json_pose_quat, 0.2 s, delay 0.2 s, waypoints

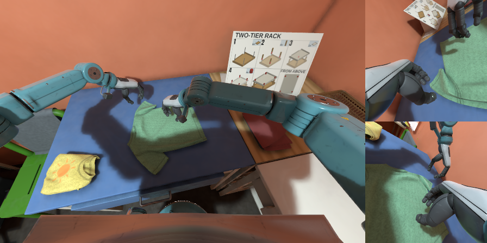R 508 43 853, 1 2 -100, 62 78 2, 34, tips 15 22 124, 21 71 126, 4 72 126. L 615 227 850, 2 -3 -100, -69 72 -4, 34, tips 15 -22 124, 21 -72 125, 4 -72 125. Base. Head 0 55. Camera 155 0 1314, 57 0 -82, 0 -100 0
{"right": {"position": [0.508, 0.043, 0.853], "rotation": [0.000, 0.330, 0.944, 0.011], "gripper": 0.034, "thumb": [0.015, 0.022, 0.124], "index": [0.021, 0.071, 0.126], "middle": [0.004, 0.072, 0.126]}, "left": {"position": [0.615, 0.227, 0.850], "rotation": [0.003, -0.373, 0.928, -0.018], "gripper": 0.034, "thumb": [0.015, -0.022, 0.124], "index": [0.021, -0.072, 0.125], "middle": [0.004, -0.072, 0.125]}, "base": [0.000, 0.000, 0.000], "head": [-0.001, 0.959]}

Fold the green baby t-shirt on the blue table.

{"right": {"position": [0.563, -0.012, 0.852], "rotation": [0.003, 0.462, 0.887, 0.007], "gripper": 0.035, "index": [0.021, 0.071, 0.125]}, "left": {"position": [0.633, 0.213, 0.851], "rotation": [0.004, -0.450, 0.893, -0.015]}, "base": [0.000, 0.001, 0.000], "head": [-0.015, 0.956]}
